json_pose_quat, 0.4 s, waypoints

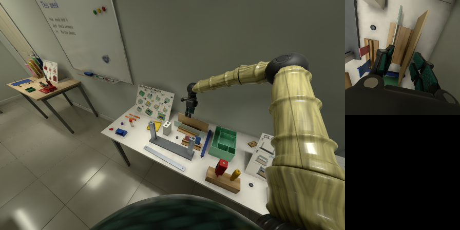R 845 -260 189, 0 1 -100, 78 -63 -1, 50. Base. Camera 133 -13 826, 74 -10 -66, -14 -99 0
{"arm": {"position": [0.845, -0.260, 0.189], "rotation": [0.003, -0.902, -0.431, 0.000], "gripper": 0.050}, "base": [0.000, 0.000, 0.000]}

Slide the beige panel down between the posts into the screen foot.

{"arm": {"position": [0.856, -0.298, 0.174], "rotation": [0.002, -0.903, -0.429, 0.000]}}
